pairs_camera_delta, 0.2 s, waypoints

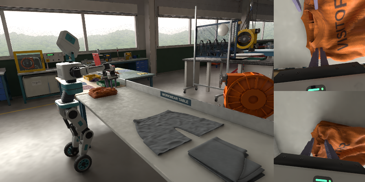R -312 -56 2342, 2 89 46, -83 27 -48, 47. L -415 -55 2478, 20 97 14, -83 24 -51, 8. Base. Camera 1417, -5 -97 -25

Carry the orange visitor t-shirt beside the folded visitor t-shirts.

R: position x=+0 y=+0 z=+0 | L: position x=+0 y=+3 z=+1 grip=+1 | base forward=+0 left=+0 turn_left=+0.0
